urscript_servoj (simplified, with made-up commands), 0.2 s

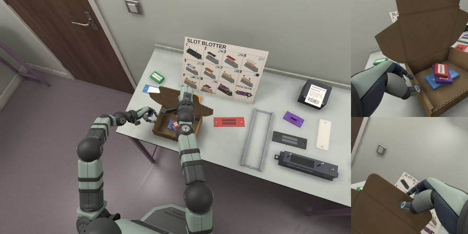R joints 141 -9 29 67 13 -7 13, 687 56 282, 39 37 -84, 91 0 42, 8, tips 13 25 105, 13 54 105, 5 37 62, -8 34 55. L joints 131 9 -19 88 -49 -3 17, 606 194 86, 0 -62 -78, -100 0 0, 12, tips 17 -21 104, 13 -55 105, 5 -37 62, -8 -34 56. Torso joints 701. Base. Camera 219 -181 1184, 35 23 -91, 33 -94 -11
right: servoj([2.4523, -0.1561, 0.5003, 1.1681, 0.2212, -0.1250, 0.2298])
right: rq_move(229)
right: set_thumb([0.013, 0.025, 0.105])
right: set_index([0.013, 0.054, 0.105])
right: set_middle([0.005, 0.037, 0.062])
right: set_ring([-0.008, 0.034, 0.055])
left: servoj([2.2803, 0.1642, -0.3345, 1.5364, -0.8601, -0.0521, 0.2985])
left: rq_move(216)
left: set_thumb([0.017, -0.021, 0.104])
left: set_index([0.013, -0.055, 0.105])
left: set_middle([0.005, -0.037, 0.062])
left: set_ring([-0.008, -0.034, 0.056])
set_torso([0.701])
set_base([0.000, 0.000, 0.0000])

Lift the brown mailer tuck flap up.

right: servoj([2.4468, -0.1578, 0.4991, 1.1578, 0.2207, -0.1309, 0.2284])
right: rq_move(253)
right: set_thumb([0.013, 0.031, 0.105])
right: set_index([0.013, 0.049, 0.105])
right: set_middle([0.005, 0.036, 0.062])
left: servoj([2.2620, 0.1579, -0.3270, 1.5360, -0.8513, -0.0446, 0.2952])
left: rq_move(241)
left: set_thumb([0.013, -0.029, 0.102])
left: set_index([0.013, -0.049, 0.103])
left: set_middle([0.005, -0.037, 0.060])
left: set_ring([-0.008, -0.034, 0.054])
set_base([0.000, 0.000, 0.0002])
